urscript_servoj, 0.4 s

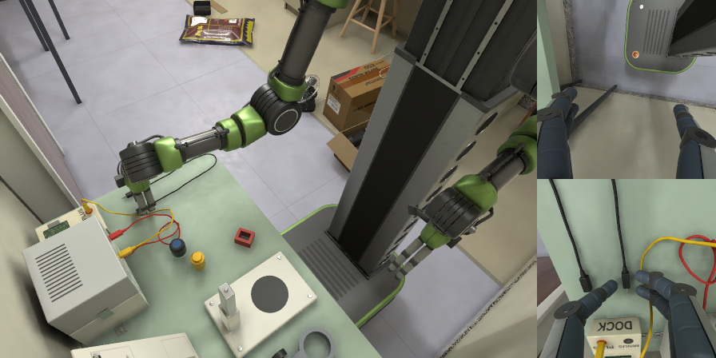R joints 4 12 84 -38 -86 -95, 564 -322 34, 11 2 -99, -5 100 1, 23, tips 0 -21 146, 12 20 147, -12 20 147. L joints 1 -58 141 0 -112 -1, 93 220 72, 20 0 -98, -98 0 -20, 126, tips 0 75 145, 12 -74 147, -12 -74 147. Torso joints 634. Base. Camera 624 283 873, -38 -46 -81, -81 59 4
servoj([0.0747, 0.2058, 1.4745, -0.6679, -1.4983, -1.6636]) # right
rq_move(208) # right
set_thumb([0.000, -0.021, 0.146]) # right
set_index([0.012, 0.020, 0.147]) # right
set_middle([-0.012, 0.020, 0.147]) # right
servoj([0.0114, -1.0084, 2.4560, -0.0015, -1.9466, -0.0114]) # left
rq_move(0) # left
set_thumb([0.000, 0.075, 0.145]) # left
set_index([0.012, -0.074, 0.147]) # left
set_middle([-0.012, -0.074, 0.147]) # left
set_torso([0.634])
set_base([0.000, 0.000, 0.0000])

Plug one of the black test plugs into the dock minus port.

servoj([0.0776, 0.2078, 1.4540, -0.6620, -1.4847, -1.6450]) # right
rq_move(217) # right
set_thumb([0.000, -0.017, 0.145]) # right
set_index([0.012, 0.016, 0.146]) # right
set_middle([-0.012, 0.017, 0.146]) # right
set_base([0.000, 0.000, 0.0001])
